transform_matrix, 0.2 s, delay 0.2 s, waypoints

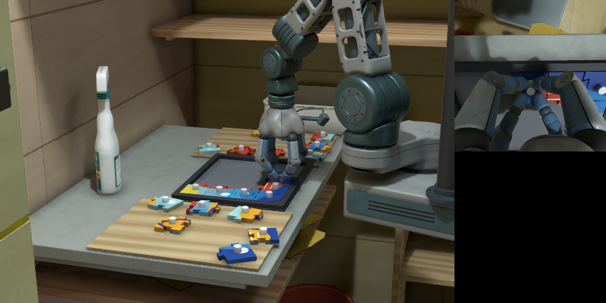R 357 80 37, 0 -1 -100, 50 87 -1, 19, tips 0 -19 157, 19 0 157, 0 19 157, -18 0 157. Base. Camera -466 1528 614, 53 -79 -30, -83 -55 -2
matrix: -0.868 0.497 -0.003 0.357 0.497 0.868 -0.008 0.080 -0.001 -0.008 -1.000 0.037; gripper: 0.019; thumb: 0.000 -0.019 0.157; index: 0.019 0.000 0.157; middle: 0.000 0.019 0.157; ring: -0.018 0.000 0.157
base: 0.000 0.000 0.000

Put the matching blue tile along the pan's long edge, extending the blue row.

matrix: -0.868 0.497 -0.004 0.357 0.497 0.868 -0.008 0.080 -0.001 -0.009 -1.000 0.043; gripper: 0.025; thumb: 0.000 -0.021 0.157; index: 0.022 0.000 0.157; middle: 0.000 0.023 0.157; ring: -0.021 0.000 0.157
